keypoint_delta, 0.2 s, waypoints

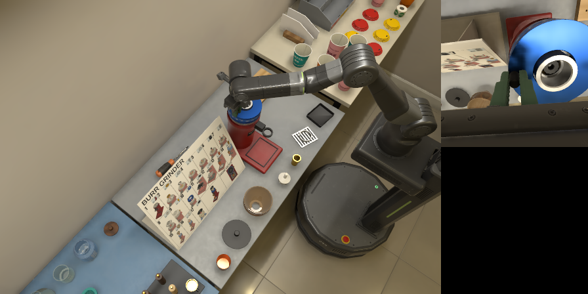R 100 1138 770, 2 100 -1, 63 -1 78, 14. Base. Camera 1450, 3 88 47, 100 -3 0

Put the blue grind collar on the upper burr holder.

R499504500510500511493500490 B500500500
